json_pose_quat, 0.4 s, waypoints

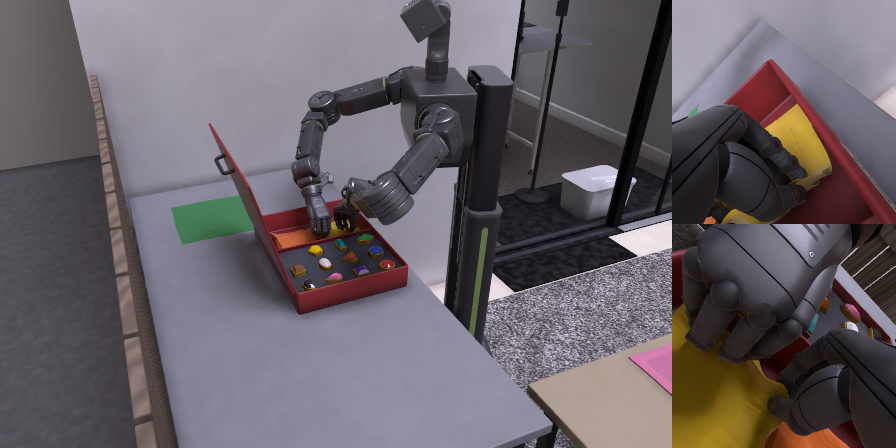R 390 113 43, -1 2 -100, -34 94 2, 0, tips 14 36 102, 17 47 105, 4 46 105, -11 43 102, -23 44 92. L 309 92 44, 0 -1 -100, -34 94 -1, 0, tips 12 -25 104, 20 -36 103, 4 -38 106, -11 -39 103, -23 -39 92. Base. Camera 422 1612 951, -4 -86 -51, -100 6 -2
{"right": {"position": [0.390, 0.113, 0.043], "rotation": [0.005, 0.170, -0.985, -0.012], "gripper": 0.000, "thumb": [0.014, 0.036, 0.102], "index": [0.017, 0.047, 0.105], "middle": [0.004, 0.046, 0.105], "ring": [-0.011, 0.043, 0.102], "little": [-0.023, 0.044, 0.092]}, "left": {"position": [0.309, 0.092, 0.044], "rotation": [0.000, 0.170, -0.985, 0.004], "gripper": 0.000, "thumb": [0.012, -0.025, 0.104], "index": [0.020, -0.036, 0.103], "middle": [0.004, -0.038, 0.106], "ring": [-0.011, -0.039, 0.103], "little": [-0.023, -0.039, 0.092]}, "base": [0.000, 0.000, 0.000]}

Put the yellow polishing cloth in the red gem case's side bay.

{"right": {"position": [0.386, 0.122, 0.034], "rotation": [0.004, 0.170, -0.985, -0.013], "thumb": [0.015, 0.048, 0.097], "index": [0.017, 0.039, 0.102], "middle": [0.004, 0.042, 0.103]}, "left": {"position": [0.306, 0.100, 0.035], "rotation": [0.001, 0.171, -0.985, 0.003], "thumb": [0.014, -0.042, 0.098], "index": [0.016, -0.030, 0.100], "middle": [0.004, -0.033, 0.103], "ring": [-0.011, -0.038, 0.102]}}
